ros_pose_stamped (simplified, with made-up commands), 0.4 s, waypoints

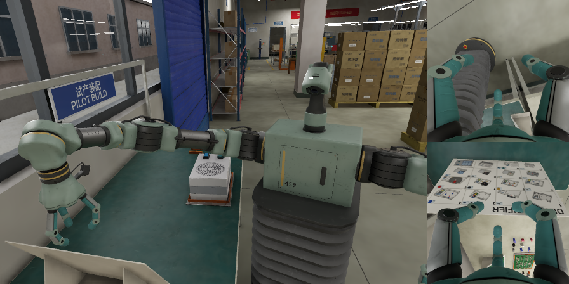R 577 -459 1121, -7 -2 -100, 22 98 -3, 57, tips 0 -37 147, 32 19 146, -32 18 147. L 326 346 1044, 0 0 -100, 89 46 0, 93, tips 0 55 146, 47 -27 146, -47 -27 146. Base. Camera 875 105 1545, -81 -45 -36, -47 88 -3
right_pose: {position: {x: 0.5765, y: -0.4587, z: 1.1207}, orientation: {x: -0.111, y: -0.993, z: 0.013, w: 0.033}}
right_gripper: {position: 0.0574}
right_thumb: {thumb_x: 0.0000, thumb_y: -0.0367, thumb_z: 0.1470}
right_index: {index_x: 0.0318, index_y: 0.0185, index_z: 0.1463}
right_middle: {middle_x: -0.0319, middle_y: 0.0180, middle_z: 0.1472}
left_pose: {position: {x: 0.3257, y: 0.3462, z: 1.0443}, orientation: {x: 0.520, y: 0.854, z: -0.002, w: 0.002}}
left_gripper: {position: 0.0935}
left_thumb: {thumb_x: 0.0000, thumb_y: 0.0547, thumb_z: 0.1464}
left_index: {index_x: 0.0474, index_y: -0.0272, index_z: 0.1465}
left_middle: {middle_x: -0.0474, middle_y: -0.0274, middle_z: 0.1463}
base: {forward: 0.0000, left: 0.0000, turn_left: 0.000}

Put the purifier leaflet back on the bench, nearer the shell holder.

right_pose: {position: {x: 0.5638, y: -0.4692, z: 1.1047}, orientation: {x: -0.111, y: -0.993, z: 0.013, w: 0.033}}
right_gripper: {position: 0.0573}
right_thumb: {thumb_x: 0.0000, thumb_y: -0.0368, thumb_z: 0.1470}
right_index: {index_x: 0.0318, index_y: 0.0187, index_z: 0.1462}
right_middle: {middle_x: -0.0320, middle_y: 0.0180, middle_z: 0.1471}
left_pose: {position: {x: 0.3258, y: 0.3462, z: 1.0443}, orientation: {x: 0.520, y: 0.854, z: -0.001, w: 0.003}}
left_gripper: {position: 0.0937}
left_thumb: {thumb_x: 0.0000, thumb_y: 0.0542, thumb_z: 0.1472}
left_index: {index_x: 0.0471, index_y: -0.0271, index_z: 0.1465}
left_middle: {middle_x: -0.0475, middle_y: -0.0275, middle_z: 0.1463}
